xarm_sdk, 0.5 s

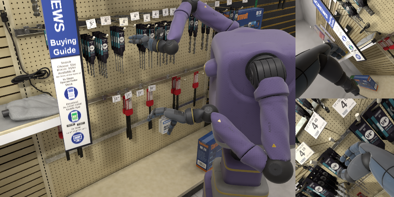R 585 -108 1297, 97 26 -1, 26 -97 1, 21, tips 17 22 105, 26 58 106, 7 58 106. L 414 249 1046, 64 0 -77, -77 1 -64, 83, tips 17 11 104, 26 -92 107, 7 -92 107. Camera 336 1144 1613, 12 -89 -45, -99 -13 -2
right.set_servo_cartesian([585.0, -107.5, 1296.9, 134.8, -89.6, 60.3])
right.set_gripper_position(212)
right.move_thumb(16.8, 22.2, 105.3)
right.move_index(26.3, 58.4, 106.4)
right.move_middle(7.2, 58.4, 106.4)
left.set_servo_cartesian([414.2, 248.7, 1045.8, -140.3, 0.6, -90.4])
left.set_gripper_position(850)
left.move_thumb(16.7, 10.8, 104.2)
left.move_index(26.3, -91.8, 106.6)
left.move_middle(7.2, -91.8, 106.6)

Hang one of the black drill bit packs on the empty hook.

right.set_servo_cartesian([585.2, -107.7, 1298.0, 126.8, -89.6, 68.3])
right.set_gripper_position(210)
right.move_thumb(16.9, 22.0, 105.3)
right.move_index(26.3, 58.1, 106.5)
right.move_middle(7.2, 58.2, 106.5)
left.set_servo_cartesian([417.5, 248.9, 991.8, -141.1, 0.7, -90.4])
